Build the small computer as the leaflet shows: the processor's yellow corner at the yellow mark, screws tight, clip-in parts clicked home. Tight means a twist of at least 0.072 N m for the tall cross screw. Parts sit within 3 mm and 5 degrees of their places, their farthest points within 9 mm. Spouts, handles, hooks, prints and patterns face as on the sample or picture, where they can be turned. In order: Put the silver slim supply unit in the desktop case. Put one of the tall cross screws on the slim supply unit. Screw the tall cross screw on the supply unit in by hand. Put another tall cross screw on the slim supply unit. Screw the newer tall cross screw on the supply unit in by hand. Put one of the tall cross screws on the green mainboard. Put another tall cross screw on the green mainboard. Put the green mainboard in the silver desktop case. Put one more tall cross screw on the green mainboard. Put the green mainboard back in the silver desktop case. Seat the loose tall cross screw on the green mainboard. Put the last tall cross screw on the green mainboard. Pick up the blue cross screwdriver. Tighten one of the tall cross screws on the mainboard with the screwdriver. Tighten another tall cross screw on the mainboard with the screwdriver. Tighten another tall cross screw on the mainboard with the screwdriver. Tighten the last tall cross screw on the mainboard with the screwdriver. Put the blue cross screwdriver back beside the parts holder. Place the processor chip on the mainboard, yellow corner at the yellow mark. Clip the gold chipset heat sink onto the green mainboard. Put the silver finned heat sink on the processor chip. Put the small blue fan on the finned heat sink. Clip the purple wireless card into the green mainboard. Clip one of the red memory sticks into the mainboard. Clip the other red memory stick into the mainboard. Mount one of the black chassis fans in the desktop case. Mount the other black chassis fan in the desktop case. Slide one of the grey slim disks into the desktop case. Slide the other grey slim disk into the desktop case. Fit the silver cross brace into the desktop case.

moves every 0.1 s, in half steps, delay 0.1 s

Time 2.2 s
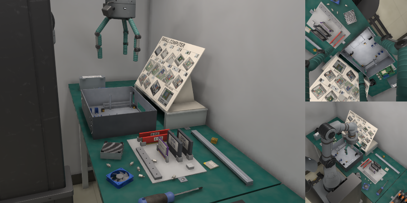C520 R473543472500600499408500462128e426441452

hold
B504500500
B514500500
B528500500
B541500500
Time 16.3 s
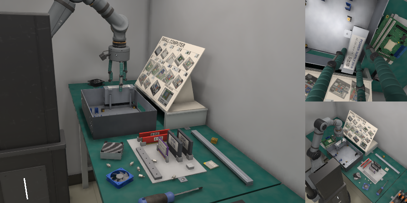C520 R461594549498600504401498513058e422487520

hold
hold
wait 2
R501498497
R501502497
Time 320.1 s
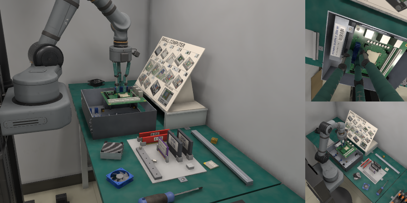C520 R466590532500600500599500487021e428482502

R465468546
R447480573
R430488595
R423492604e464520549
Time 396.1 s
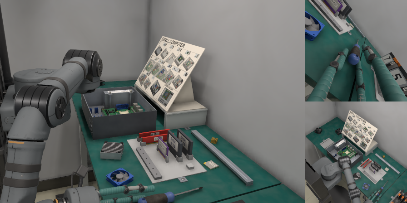C520 R503614378586519548517402509050e441554378

R501502497498502501460
R502500499500502500462
hold
R500500500
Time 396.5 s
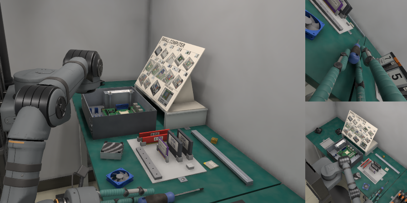C520 R504615378586520547518402510037e441554379

hold
hold
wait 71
R500498500
R500482500
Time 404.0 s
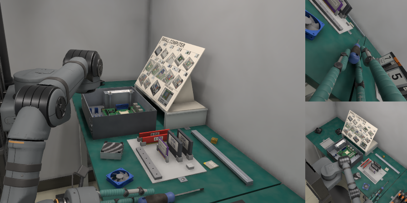C520 R504615378586520547518402510037e441554379

R500464500
R498452501496498501500
R498446501491496504500
R497438503478494511500
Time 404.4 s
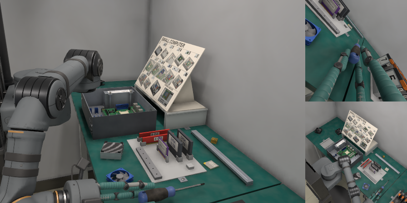C520 R504609378586521547518402511037e441548380

R494434507465492516500
R488432513458488519500
R484434519454486521500
R478436526451480522500
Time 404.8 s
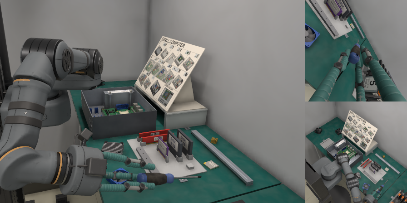C520 R502595379580541544528410534037e443526391

R472438533449474523500
R465440542447468524500
R458440551447462524500
R452444558449458523500
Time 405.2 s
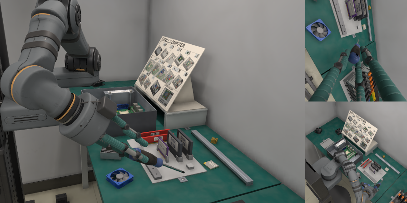C520 R496582386564569534531436570037e445503412

R449450561453452521500
R445456567456448520500e496432607
R441460573458444519500e495436610
R439462583462438518500e490444614
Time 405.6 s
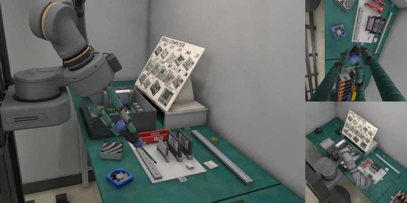C520 R485571399543588522510472595037e443486437

R438462592465434516500
R441460599471430514500
R445460604475428512500e468480619
R451458608478426511500e458488616
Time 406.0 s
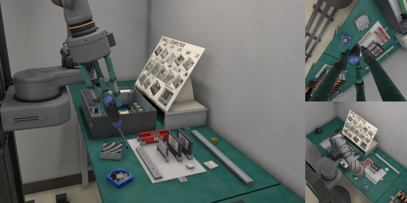C520 R472563418525596511466498594037e438477464

R461458613484426509500e439496606
R468458619487424505500e425502593
R472458619488424503500e407504574
R481464613490430502500e394502547
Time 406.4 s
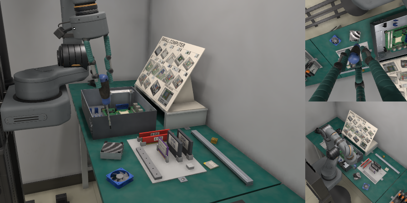C520 R463554441516599506423508563037e425475488

R485472607492436501500e393500517
R487482602496440500500e402498496
R487494596496446500500e415500487
R491506584497454497500e433500479
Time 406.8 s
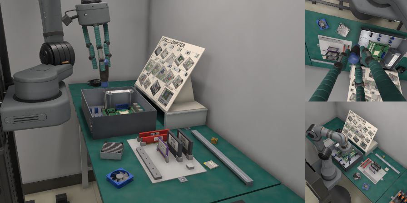C520 R458547464512599505402511519037e402476494

R492518570497458497500e451500481
R493530557497462499500e470498484
R495540547497464499500e480498482
R497554536497466497500e489498478
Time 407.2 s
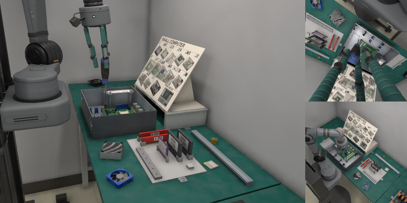C520 R456551479512599505402512487037e391475490

R496564523499468496500
R498560512499476496500
R500546504497482499500
R501524502
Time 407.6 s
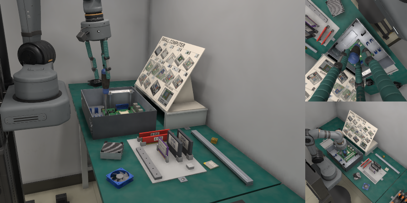C520 R455563484512599506408513464037e391475487

R500508500
hold
hold
hold
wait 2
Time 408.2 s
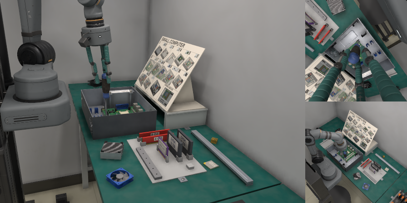C520 R455567485512599505409513460037e392475487

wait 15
R507502512
R514504524
R518504529
R517502526
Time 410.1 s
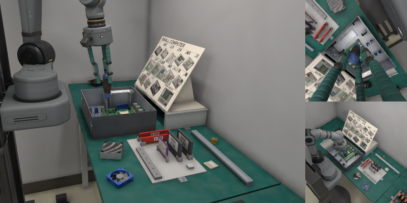C520 R457567487512599505409513460037e393475487

R510502513
hold
hold
R498498501
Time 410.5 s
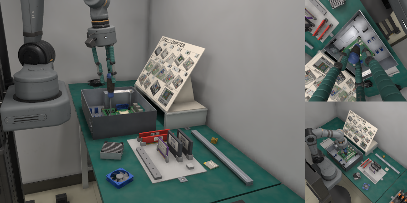C520 R459568490512599505409513460037e395475487

hold
hold
R500502500
R500504500
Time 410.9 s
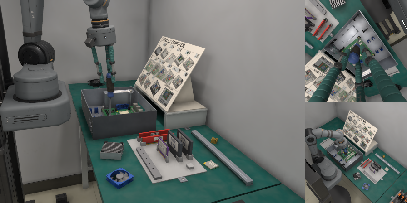C520 R459568491512599505409513460037e395475487

R499508498
R500512500500502500500
R499510503501538502500
R498506505501582504500
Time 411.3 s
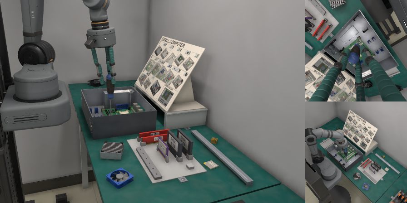C520 R459569490512599505409513461037e396475487

R499506507500606506500
R500506506502614506500
R500506506502614506500
R500506506502614506500
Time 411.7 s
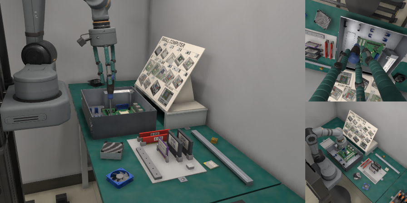C520 R459569491511599496405512528037e397475488

R502506506502614506500
R504508505502614506500
R503508503504616505500
R503508501503616503500
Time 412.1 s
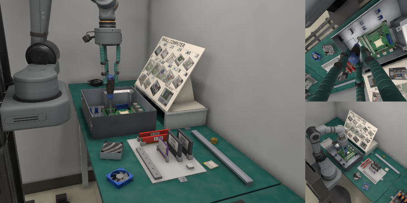C520 R460569492503599490457511590037e404475489

R504508500501616504500
R504508500502614506500
R506508498501614504500
R504508499501614504500
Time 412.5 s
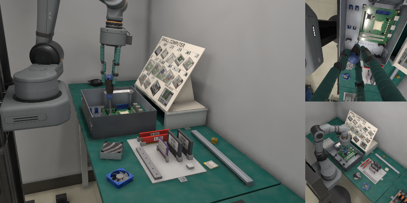C520 R461569492492599492538510592037e412476490

R503508497501616504500
R503508497501616504500
R500508496501616504500
R500508496500614504500
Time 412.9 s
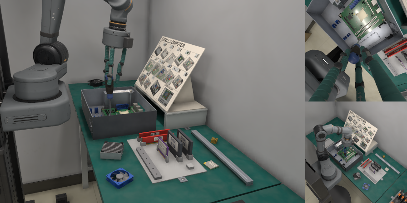C520 R462569491487599502594512533037e416476489

R499508496500614504500
R499508496500614504500
R497506497500614504500
R497506497500614504500e473502496
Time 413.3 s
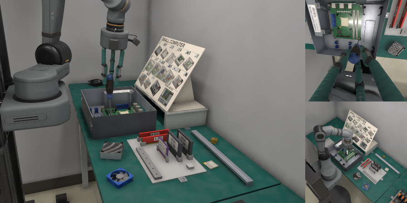C520 R461569490490599512587514453037e414475488

R497506499500616504500
R495506498500612504500
R497506499500578504500
hold
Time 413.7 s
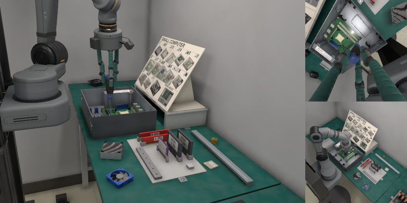C520 R460569490500599516524516404037e407475489

hold
R498506501500502500500
hold
hold
